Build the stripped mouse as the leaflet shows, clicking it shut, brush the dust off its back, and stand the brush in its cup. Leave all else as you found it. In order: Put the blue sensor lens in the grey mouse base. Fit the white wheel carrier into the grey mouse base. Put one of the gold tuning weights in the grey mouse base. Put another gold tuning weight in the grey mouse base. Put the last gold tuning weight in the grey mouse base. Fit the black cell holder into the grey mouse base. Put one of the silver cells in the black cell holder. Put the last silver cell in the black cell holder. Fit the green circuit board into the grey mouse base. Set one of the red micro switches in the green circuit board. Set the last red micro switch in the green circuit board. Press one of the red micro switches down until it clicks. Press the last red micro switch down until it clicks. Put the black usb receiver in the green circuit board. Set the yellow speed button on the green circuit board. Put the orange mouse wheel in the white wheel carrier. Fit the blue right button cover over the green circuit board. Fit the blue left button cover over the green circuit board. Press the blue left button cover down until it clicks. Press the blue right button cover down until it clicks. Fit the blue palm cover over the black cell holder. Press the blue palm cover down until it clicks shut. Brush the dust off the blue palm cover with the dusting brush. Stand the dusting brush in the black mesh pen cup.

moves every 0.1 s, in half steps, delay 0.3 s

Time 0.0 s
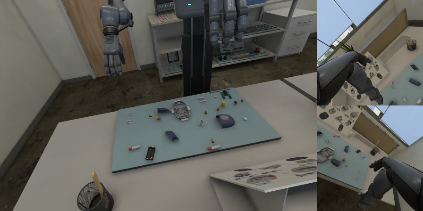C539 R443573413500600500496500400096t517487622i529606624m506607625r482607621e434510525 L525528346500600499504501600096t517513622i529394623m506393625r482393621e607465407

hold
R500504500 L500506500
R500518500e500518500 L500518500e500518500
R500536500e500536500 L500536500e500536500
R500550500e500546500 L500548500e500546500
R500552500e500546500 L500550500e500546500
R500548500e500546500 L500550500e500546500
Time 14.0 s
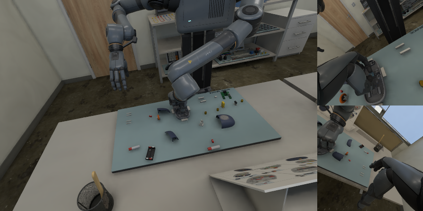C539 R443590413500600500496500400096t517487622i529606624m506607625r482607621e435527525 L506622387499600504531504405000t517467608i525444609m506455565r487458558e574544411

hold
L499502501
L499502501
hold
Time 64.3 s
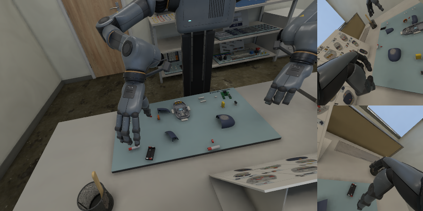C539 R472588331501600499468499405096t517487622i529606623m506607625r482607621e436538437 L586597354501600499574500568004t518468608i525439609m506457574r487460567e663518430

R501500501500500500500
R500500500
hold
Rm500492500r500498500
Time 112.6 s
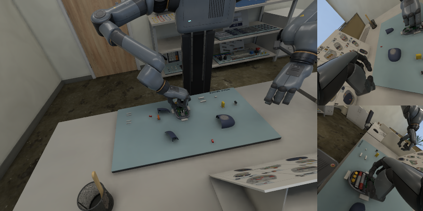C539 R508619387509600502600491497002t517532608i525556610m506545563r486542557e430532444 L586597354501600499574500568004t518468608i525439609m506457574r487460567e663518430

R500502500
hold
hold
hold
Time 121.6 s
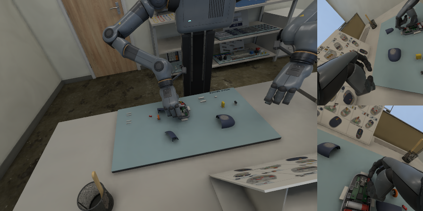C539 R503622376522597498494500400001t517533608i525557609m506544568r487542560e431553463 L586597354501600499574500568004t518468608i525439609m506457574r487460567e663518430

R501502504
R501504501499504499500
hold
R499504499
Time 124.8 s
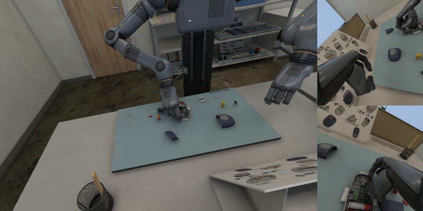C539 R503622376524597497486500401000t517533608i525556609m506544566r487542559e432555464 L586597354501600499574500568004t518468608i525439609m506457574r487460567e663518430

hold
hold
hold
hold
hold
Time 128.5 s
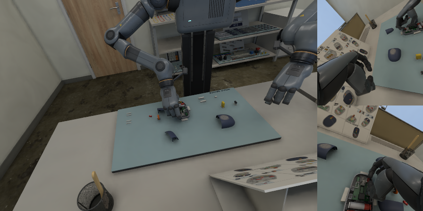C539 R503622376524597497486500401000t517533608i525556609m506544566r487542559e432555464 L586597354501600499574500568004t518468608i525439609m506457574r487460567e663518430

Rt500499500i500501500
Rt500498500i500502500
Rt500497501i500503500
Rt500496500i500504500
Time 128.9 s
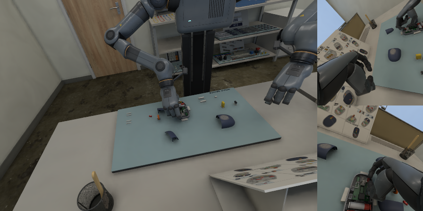C539 R503622376524597497486500401000t517533608i525556609m506544566r487542559e432555464 L586597354501600499574500568004t518468608i525439609m506457574r487460567e663518430

Rt500499500i500504500m500500503r500499503
Rm500500506r500499505
Rm500500506r500499506
Rm500500505r500500505
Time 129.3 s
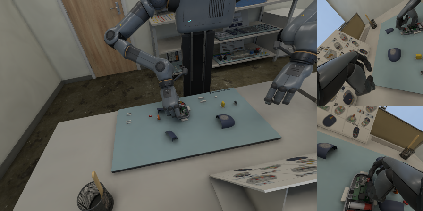C539 R503623376524597497486500401004t517530608i525559609m506544566r487542559e432555464 L586597354501600499574500568004t518468608i525439609m506457574r487460567e663518430

R499486501m500500504
R496466501500502500500r500500502
R479456504500508506500e483466500
R451462510500518511500
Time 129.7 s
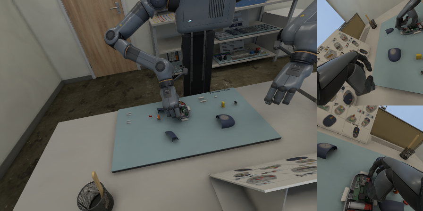C539 R503623376524597497486500401005t517530608i525562609m506544572r487540565e432555464 L586597354501600499574500568004t518468608i525439609m506457574r487460567e663518430

R429476515500526514500
R421492515500530514500
R419502513502530516500
R419510513503530517500
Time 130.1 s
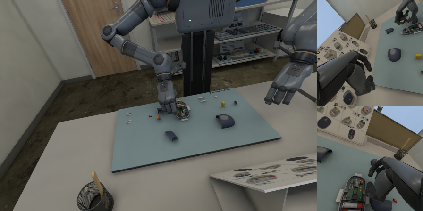C539 R498615377520598495480499402005t517531608i525562609m506544575r487540566e429549465 L586597354501600499574500568004t518468608i525439609m506457574r487460567e663518430

R422520513504528516500e494490511
R432532512504524513500e499498507
R452538509503518511500e503510503
R476536504
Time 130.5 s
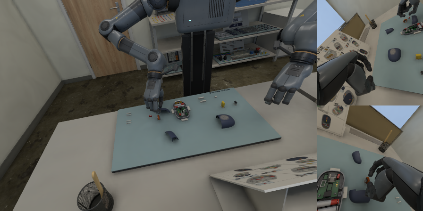C539 R480615380507600493459497409005t517531608i525562609m506544575r487540566e426546470 L586597354501600499574500568004t518468608i525439609m506457574r487460567e663518430

R494528500
R500516500500502500500
R500508500
hold
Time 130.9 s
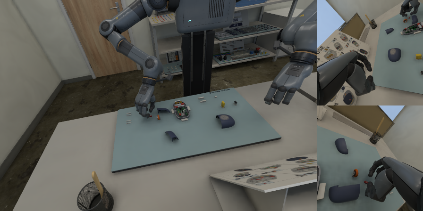C539 R469622382499600495448495415005t517531608i525562609m506544575r487540566e426547471 L586597354501600499574500568004t518468608i525439609m506457574r487460567e663518430

hold
hold
R501504501500498500500
R503508500
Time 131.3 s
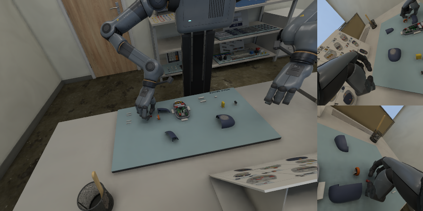C539 R469625382499600495447495415005t517531608i525562609m506544575r487540566e427548471 L586597354501600499574500568004t518468608i525439609m506457574r487460567e663518430

R501508501
hold
hold
hold
Rt500505500i499495500
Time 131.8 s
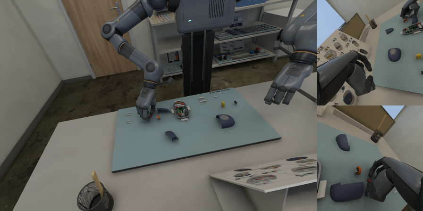C539 R469626382499600495448495415005t517531608i525562609m506544575r487540566e427549471 L586597354501600499574500568004t518468608i525439609m506457574r487460567e663518430

hold
Ri499495500
Rt500503500i499495500
Rt500503500i499495500
Rt500503500i499495500
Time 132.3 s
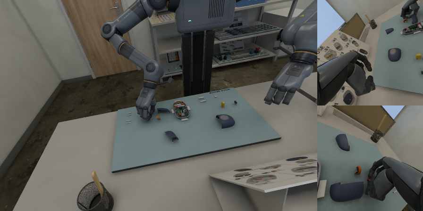C539 R469626382499600495448495415000t517534608i525557609m506544575r487540566e427549471 L586597354501600499574500568004t518468608i525439609m506457574r487460567e663518430

Rt500499499i500499499
Rt501501498i500498498m500500499r500500499
Rt501503498i500497497m500500497r500500497
hold
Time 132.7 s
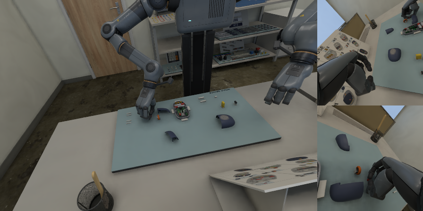C539 R469626382499600495448495415000t517537608i524553610m506544575r487540566e427549471 L586597354501600499574500568004t518468608i525439609m506457574r487460567e663518430

R499496501m500500497r500500497
R494492503m500500497r500500497
R487490507m500500497
R480494511500502500500i500497499m500500497r500500497
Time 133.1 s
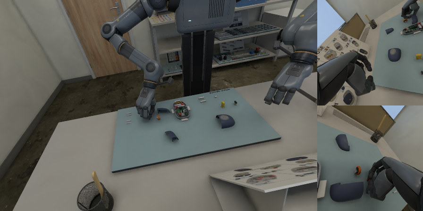C539 R469626382499600495448495415000t517536607i524553609m506544572r487540564e427549471 L586597354501600499574500568004t518468608i525439609m506457574r487460567e663518430

R482500513
R489504506t501504499m500500497r500501498
R496506501
R500504500
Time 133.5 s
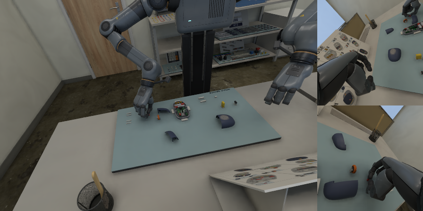C539 R466624384499600495447495415000t517536607i524553609m506544569r487540561e426546473 L586597354501600499574500568004t518468608i525439609m506457574r487460567e663518430

Ri500496497m500501498r500501499
hold
hold
Rt500502499i500498499m500500501 Lt500503500i501497500
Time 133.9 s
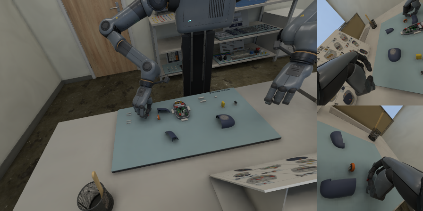C539 R465625384499600495447495415000t517537608i524553609m506544566r487541559e426545474 L586597354501600499574500568004t518468608i525439609m506457574r487460567e663518430

Rt500501500i500500501m500499501r500499501
Rt500499500i500501500 Lt500503500
Rt500498500i500502500
Rt500496500i500503500
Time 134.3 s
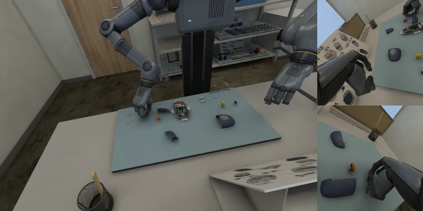C539 R465625384499600495447495415000t517537608i524553609m506545565r487542558e426546474 L586597354501600499574500568005t518469608i525437609m506457574r487460567e663518430

Rt500496500i500506500m500500504r500500503
Rt500498500m500500506r500499505
Rm500500506r500499505
Rm500500505r500499504
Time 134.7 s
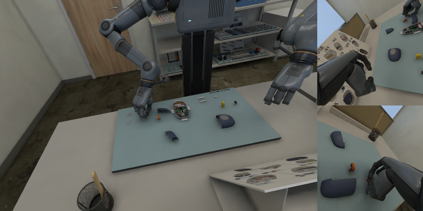C539 R465625384499600495447495415000t517534608i525555609m506544566r487541559e426546474 L586597354501600499574500568008t517471608i526436609m506457574r487460567e663518430

Rr500500503
R499490501500498500500m500500502 L487498504
R496470504500494500500 L462492510
R486450511501486499500m500500501 L434488516499504499500
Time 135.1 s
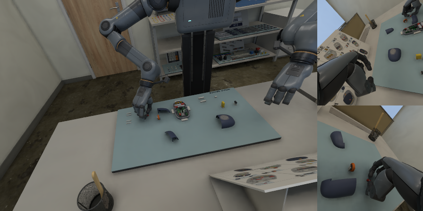C539 R465625384499600495447495415002t517533608i525559609m506544573r487540565e426546474 L586597354501600499574500568008t517471608i526436609m506457574r487460567e663518430

R477438520504478499500 L412486520499508499500
R473434524504472499500 L400488525497512500500
R470434524503470500500 L397492528497514500500
R472436523503470500500 L398496526496516499500e453520456
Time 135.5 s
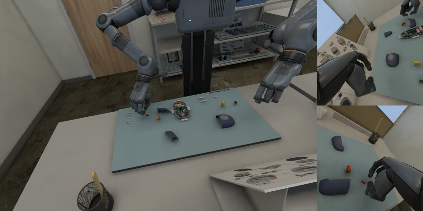C539 R463618386500600495453496412002t517533608i525559609m506544574r487540566e423539475 L576595357501600498575500566008t517471608i526436609m506457574r487460567e661520428

R475440523504474499500 L400498525494518500500e446516455
R475440523504474499500 L398502526494520500500
R470436524503474500500 L400504525494520500500
R466434528503476500500 L400506525494520500500
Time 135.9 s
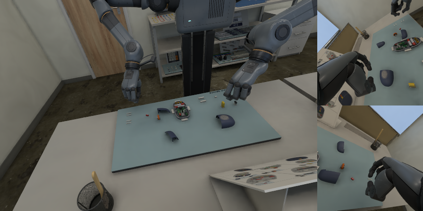C539 R457603391501600497473497404002t517533608i525559609m506544575r487540567e422509478 L553593362502600496582501558008t517471608i526436609m506457574r487460567e653525418

R465436530504480499500 L401508526494522500500
R469450526503486500500 L401508526494524500500
R477466517 L401510526494524500500
R486480509501498499500 L403516525493524501500e421512478
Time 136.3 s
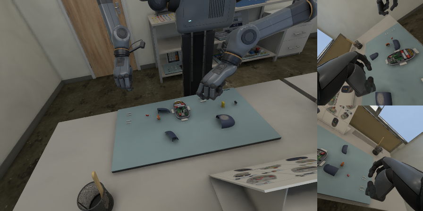C539 R451590396501600500492500400002t517533608i525559609m506544575r487540567e434479479 L532595367501600492589502545008t517471608i526436609m506457574r487460567e639529409

R494490503501498499500 L404518523494524503500e419508482
R497494500 L404520523494524503500
L405522525494526503500
R499498501 L408524525494526503500
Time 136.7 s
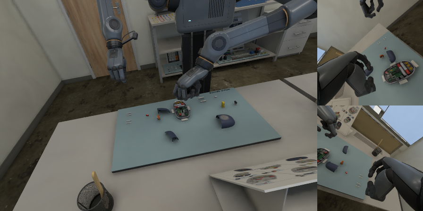C539 R447583400501600501496501400002t517533608i525559609m506544575r487540567e439473486 L510597372500599488596504527008t517471608i526436609m506457574r487460567e622533403

L408528525493526504500
L411534522493526504500
L412540520494526503500
L418550520494524503500
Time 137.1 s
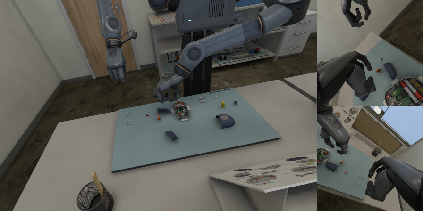C539 R447583400501600501497501400002t517533608i525559609m506544575r487540567e439473487 L490603376496599485599505509008t517471608i526436609m506457574r487460567e604535401

L428558519494520503500
L448560513496514504500
L472550506497508503500e455522529
L492534500
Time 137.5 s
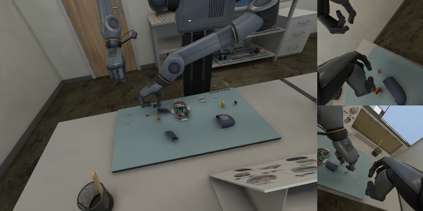C539 R447583400501600501497501400002t517533608i525559609m506544575r487540567e439473487 L471612381491598482599507490008t517471608i526436609m506457574r487460567e584538405

L501516499
L503508500
hold
hold
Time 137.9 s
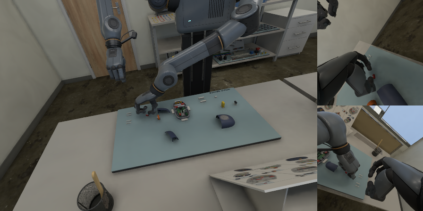C539 R447583400501600501497501400002t517533608i525559609m506544575r487540567e439473487 L465622382489598481598508484008t517471608i526436609m506457574r487460567e573543411

L500500500
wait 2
L501504499500508500500
L500506497500514500500
L499508499
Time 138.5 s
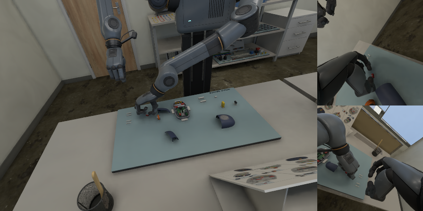C539 R447583400501600501497501400002t517533608i525559609m506544575r487540567e439473487 L466622382489597481598508484008t517471608i526436609m506457574r487460567e573543412

L499506501
L501504501
L501502501
hold
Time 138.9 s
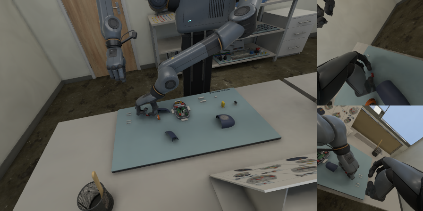C539 R447583400501600501497501400002t517533608i525559609m506544575r487540567e439473487 L466623381488598481597508478008t517471608i526436609m506457574r487460567e571544413

hold
Lt500497500i500503500
L500500500t500494500i500506500
Lt500495500
Li500506500
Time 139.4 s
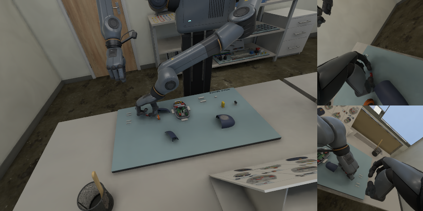C539 R447583400501600501497501400002t517533608i525559609m506544575r487540567e439473487 L466624382488598481597508478008t517471608i526436609m506457574r487460567e571545413

Li500506500
Lt500503499i500501499
Lt500500499i500502498m500500499r500500499
Lt501498498i500502497m500500497r500500497
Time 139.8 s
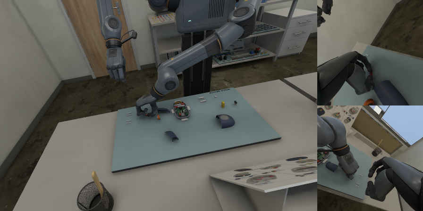C539 R447583400501600501497501400002t517533608i525559609m506544575r487540567e439473487 L466624382488598481597508478001t517466608i525442610m506457574r487460567e571545413

Lt501496499i500504498
L500494500m500500497r500500497
L503486500500502500500m500500497r500500497
L506480500500504500500t500496499i500504499m500500497r500500497
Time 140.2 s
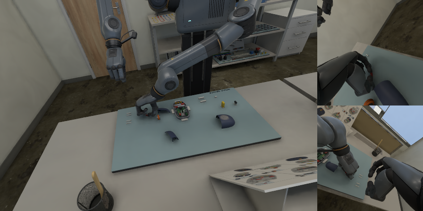C539 R447583400501600501497501400002t517533608i525559609m506544575r487540567e439473487 L466624382488598481597508478001t517468607i525444608m506456573r487460565e571545413

L510476499500508500500m500500497r500500497
L525472497500516500500m500500497r500500497
L541472493500526500500e539488477
L555474493500534500500e544494479
